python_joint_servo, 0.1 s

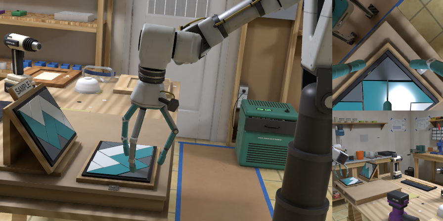R joints 53 9 -81 103 51 -103 75, 453 100 103, 5 -6 -100, 98 21 4, 85, tips 0 -48 199, 42 24 199, -44 25 199. Torso joints 489. Base. Camera 450 1139 534, -4 -96 -28, -100 2 9
arm.servo_j([0.923, 0.160, -1.411, 1.800, 0.894, -1.793, 1.317])
arm.gripper.move(0.085)
arm.move_thumb(0.000, -0.048, 0.199)
arm.move_index(0.042, 0.024, 0.199)
arm.move_middle(-0.044, 0.025, 0.199)
torso.move(0.489)
base.move(0.000, 0.000, 0.000)

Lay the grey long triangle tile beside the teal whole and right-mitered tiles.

arm.servo_j([1.057, 0.197, -1.417, 1.893, 1.066, -1.800, 1.398])
arm.gripper.move(0.110)
arm.move_thumb(0.000, -0.062, 0.199)
arm.move_index(0.054, 0.031, 0.199)
arm.move_middle(-0.055, 0.032, 0.199)
